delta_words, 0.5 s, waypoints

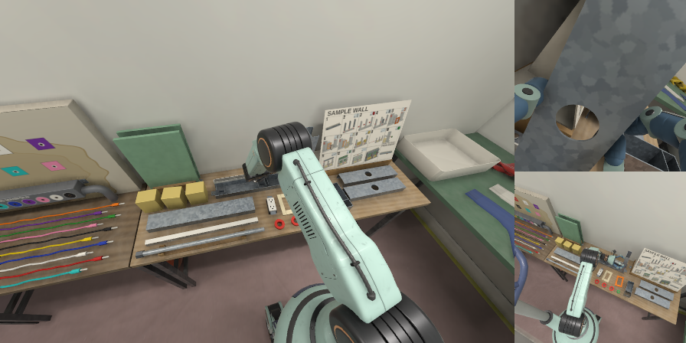R 216 598 567, 94 7 32, 32 0 -95, 50, tips 0 -52 146, 10 21 141, -11 21 140. Base. Head -12 50. Camera 759, 0 77 64, 100 0 0

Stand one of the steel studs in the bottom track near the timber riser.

R down 6 tipaway 0 open 1t500498500i502501500m498501500
